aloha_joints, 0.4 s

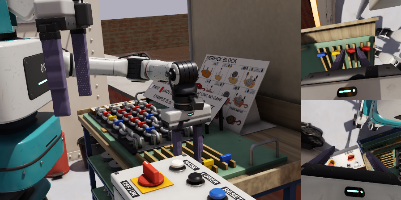R joints 144 57 -100 119 -46 106 -114, 289 -235 329, 0 0 -100, 0 100 0, 128. L joints 79 20 -81 86 -100 95 3, 489 67 53, 0 0 -100, -88 -47 0, 48. Torso joints 368. Base. Camera 470 -797 454, -8 97 -24, 99 7 -8
[1.387, 0.348, -1.414, 1.498, -1.750, 1.653, 0.050, 0.37, 2.510, 0.993, -1.739, 2.083, -0.809, 1.853, -1.982, 1.00, 0.368, 0.000, 0.000, 0.000]

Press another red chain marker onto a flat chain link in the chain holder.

[1.386, 0.349, -1.415, 1.498, -1.752, 1.651, 0.050, 0.06, 2.510, 0.993, -1.739, 2.084, -0.809, 1.853, -1.982, 1.00, 0.368, 0.000, 0.000, 0.000]
